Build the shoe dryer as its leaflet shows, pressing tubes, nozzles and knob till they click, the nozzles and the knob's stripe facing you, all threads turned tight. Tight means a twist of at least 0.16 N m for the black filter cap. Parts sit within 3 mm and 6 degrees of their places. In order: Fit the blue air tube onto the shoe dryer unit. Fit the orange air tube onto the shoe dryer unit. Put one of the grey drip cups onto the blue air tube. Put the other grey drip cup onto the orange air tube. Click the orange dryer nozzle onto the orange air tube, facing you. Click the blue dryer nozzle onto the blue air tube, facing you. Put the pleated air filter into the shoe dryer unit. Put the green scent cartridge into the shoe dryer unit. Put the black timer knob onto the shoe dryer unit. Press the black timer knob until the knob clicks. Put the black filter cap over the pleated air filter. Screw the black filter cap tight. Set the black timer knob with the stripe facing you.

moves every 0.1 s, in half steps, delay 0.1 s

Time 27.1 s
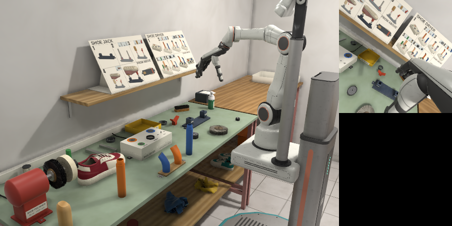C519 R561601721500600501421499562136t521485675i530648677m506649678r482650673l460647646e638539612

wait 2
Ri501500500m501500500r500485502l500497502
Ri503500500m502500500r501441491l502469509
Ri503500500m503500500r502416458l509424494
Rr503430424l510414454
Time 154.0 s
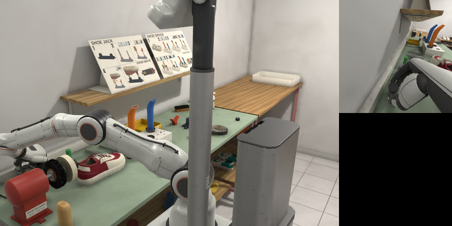C519 R337675575461587531558497582032t522537677i534591678m509590679r486557593l470555585e441593494

Rt501514497i499495498m499496497r500500496l500500496
Rt501517496i499494498m499496497l501500496
Rm499494497r500500496l501501496
Rt501515496i499492498m500492497r500500496l501501496
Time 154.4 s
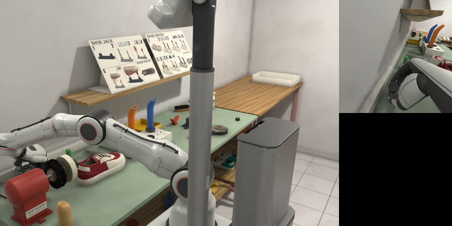C519 R337675575461587531558497582029t521539676i534590678m509590678r486557590l470556581e441593494

Rr500500496
Rt501515496i499491498r500501496l500501497
Rt501516496r499501496l500501497
R502496500r499501496l500501497
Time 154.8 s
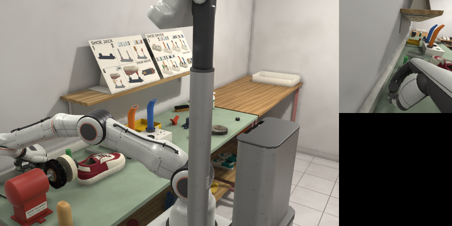C519 R337675575461587531558497582029t521539676i534590678m509590678r486558585l470557577e441593494

R502486500t502517496r499501496l500501497
R506472500m500491497
R526456506500498500500r500502498l500501498
R547448513498496500500
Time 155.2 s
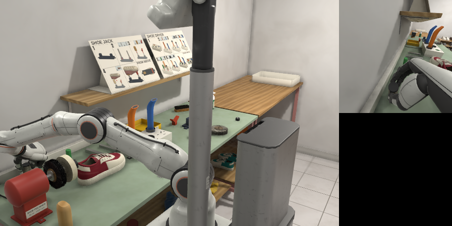C519 R338672575461587531557497582029t521539676i534590678m509590678r486558580l469558573e441592494

R571442521498494502500
R585444524498492500500r499502499
R593448524496490500500
R595452524496490500500
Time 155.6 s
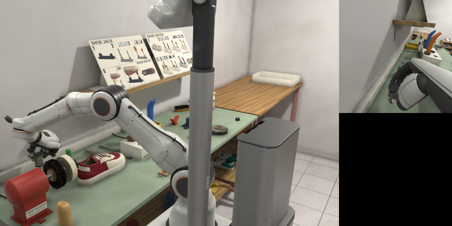C519 R353660579459587527553498585029t521539676i534590678m509589678r486561579l469559572e453573494

R598454527496492498500
R598458527496492498500
R598462527496492500500
R598464527496492500500
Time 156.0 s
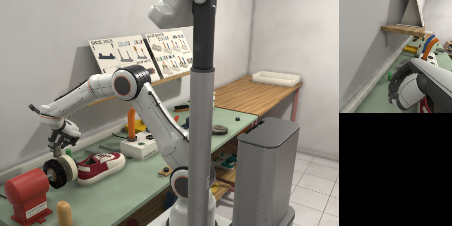C519 R374651584457587522546501589029t521539676i534590678m509589678r485561579l469559572e471556493

R600464529496490498500
R600468529496490498500
R600472527496490500500
R602476529496490500500
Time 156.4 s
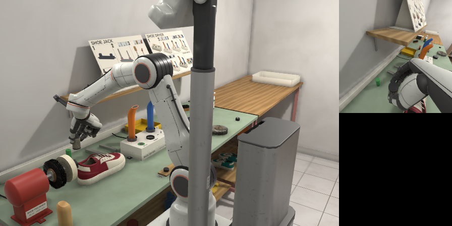C519 R395644590455588516539503592029t521539676i534590678m509589678r485561579l469559572e488546491

R604480531496490500500
R604486533494490500500
R602490535496490500500
R600492537496488500500t503517496
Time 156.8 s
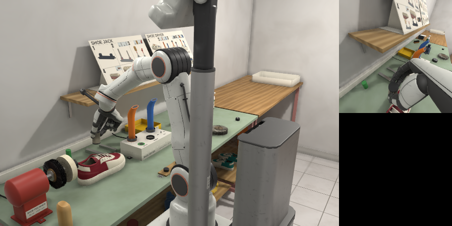C519 R418640597454588509531506595029t521539676i534590678m509589678r485561579l469559572e501541487

R592496536498490500500
R584498538500490500500
R580502539500490500500
R575500543500490500500
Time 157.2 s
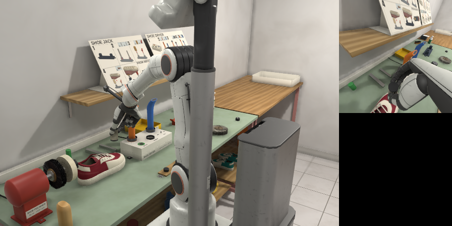C519 R437640605453588504523508597029t522539676i534590678m509589678r485561579l469559572e508540486

R573500545500490500500
R573502547502490500500
R573504551504490502500
R574506559504490502500
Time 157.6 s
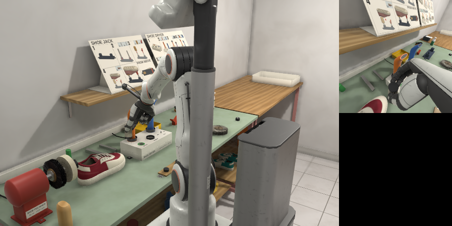C519 R453640616452588501515507599029t522539676i534590678m509589678r485561579l469559572e511541491

R576510565504488500500
R573512571506488500500
R569514577508488503500
R563520582508488503500
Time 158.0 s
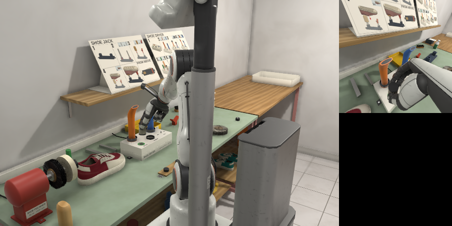C519 R470643631451587499506505600029t522539676i534590678m509589678r485561579l469559572e514545503

R555526584508488501500
R545528581508488501500
R535528576506490500500
R524524562506494500500
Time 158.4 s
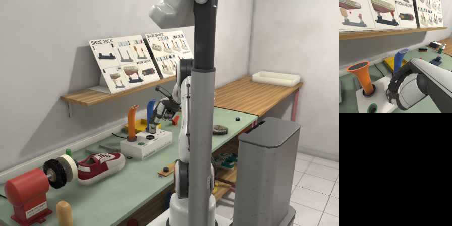C519 R481649649450587497495501600029t522539676i534590678m509589678r485561579l469559572e518555520

R513516539506496500500
R503506518
hold
R498498498
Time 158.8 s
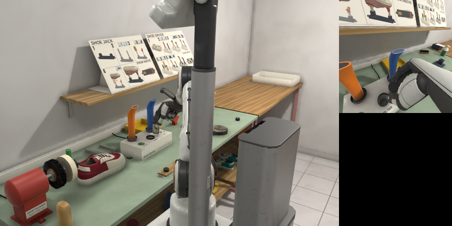C519 R484652657450587497492499600029t522539676i534590678m509589678r485561579l469559572e521563530

hold
hold
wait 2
R500496496500498500500
hold
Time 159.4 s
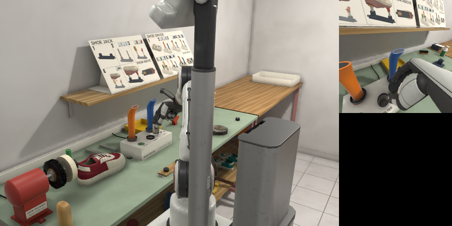C519 R484652657450587498493498600029t522539676i534590678m509589678r485561579l469559572e520563530

R495498492
R485498485
R476498476502500500500
R470500470
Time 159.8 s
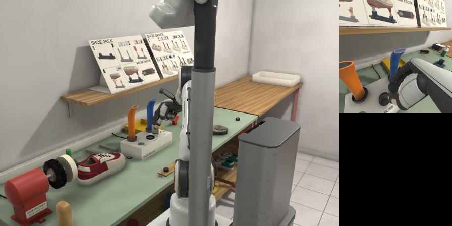C519 R482652656450587497492498600029t522539676i534590678m509589678r485561579l469559572e520562529

R474506472
R483510481500500498500
R491514489
R494510498
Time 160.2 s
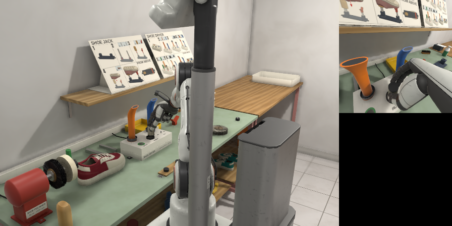C519 R477654651451587498492498600029t522539676i534590678m509589678r485561579l469559572e518559526

R498508500
R498506500
R500504498
R500502496
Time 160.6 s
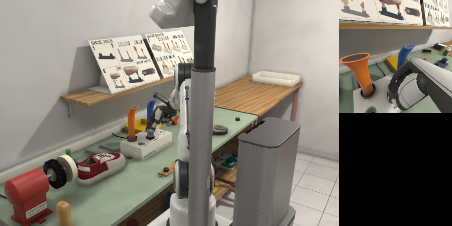C519 R476657651451587498492498600029t522539676i534590678m509589678r485561579l469559572e517560526

R502502496
hold
R500498498
hold
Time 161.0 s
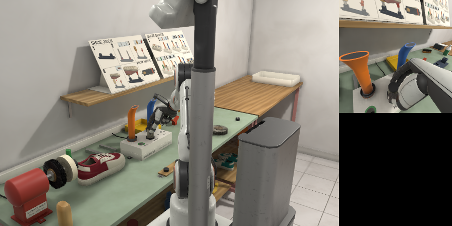C519 R476657651451587498492498600029t522539676i534590678m509589678r485561579l469559572e517560527

hold
hold
hold
R498496494
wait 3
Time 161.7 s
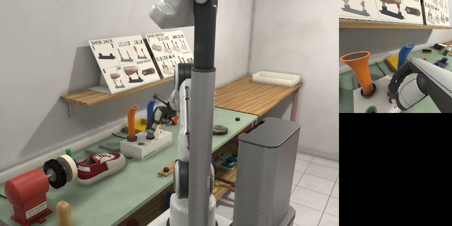C519 R476657651451587498492497600029t522539676i534590678m509589678r485561579l469559572e517560526

R500510496
R500520496
R500526496
R498528496i498490497m499492497
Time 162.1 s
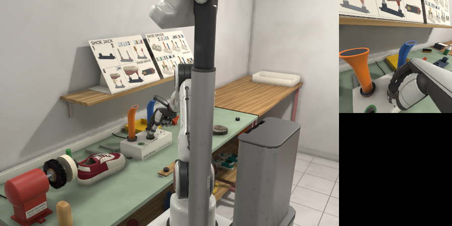C519 R476660651451587498492498600029t522539676i534590678m509589678r485561579l469559572e517560527

R498522496
R500516496
R500516496
hold
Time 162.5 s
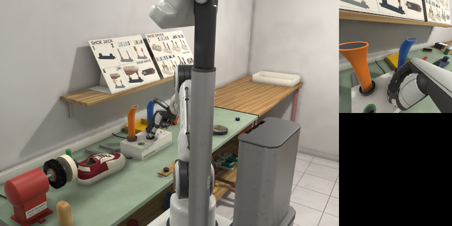C519 R476663651451587499492496600029t522539677i534589678m509588677r485561579l469559572e517562529

R500516494498500500500
Rt502518495m499494499
hold
R500514496
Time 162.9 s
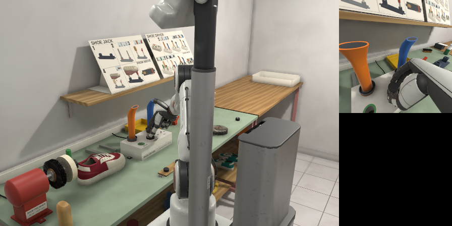C519 R476663651451587500492496600029t522539676i534589678m509588676r485561579l469559572e517562528

R500508496
R500500496t501514497i499493498m500496499
R500500496t500505499i500498499m500498499
Rt500499500i500501500m500500499
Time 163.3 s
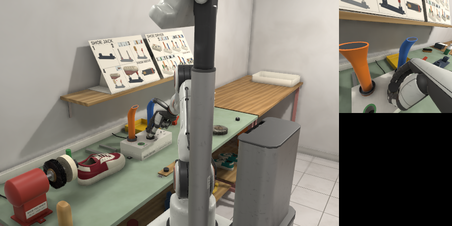C519 R476663651451587499492497600029t522539676i534590678m509589677r485561579l469559572e517561528

Rt500499500i500501500m500501500
Rt501498500i500502500m500502500
Rt501498500i500503500m500503500
Rt500495500i500507500m500508501r500499502l500499502
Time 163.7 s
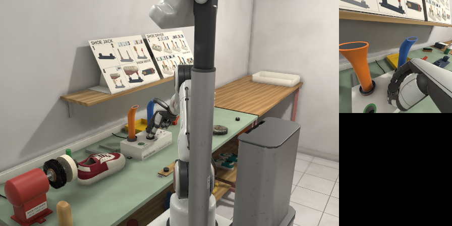C519 R476663651451587498492497600034t522536677i534592678m509590676r485561579l469559572e517562528

Ri500507500m500510502
R500498498t499499500m500509502r500497508l501497507
Ri499502500m500503501r500498506l501499505
R500494498r501496506l502497505
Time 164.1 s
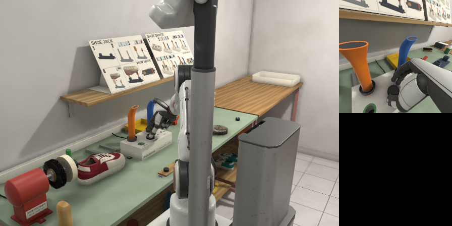C519 R476663651451587498492497600046t522532677i534599678m509600678r486558585l469557577e517562528

R502484494m500499500r501498505l502498504
R505474486l501498504
R498464468498502498500r500500503
R489460451498502496500r499501502l500501502
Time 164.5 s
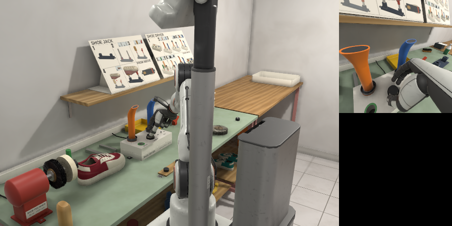C519 R476660649451587498492498600045t522533677i533599678m509600678r487556591l470554582e517560527

R485468453498502496500r499501502
R486482465l500501502
R491494481
Rr500500501
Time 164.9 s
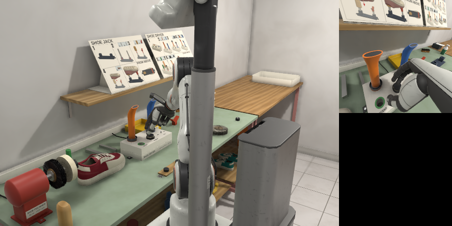C519 R474654641453588498494499600045t522533677i533599678m509599678r486557593l469555584e516553518

hold
hold
hold
hold
Rt500495501i500507502m499494497
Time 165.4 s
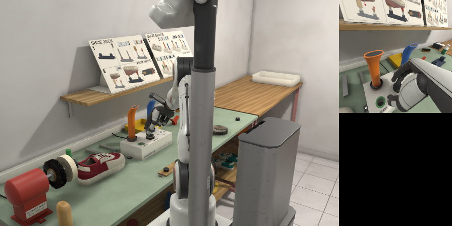C519 R474654641453588498494499600045t522533677i533599678m509599678r486557594l469555585e516553518

Rt499480503i496524504m498476481
Rt499464501i494538501m498467457
Rt500460498i493539496m500473444
Rt501471496i492525495m501488452
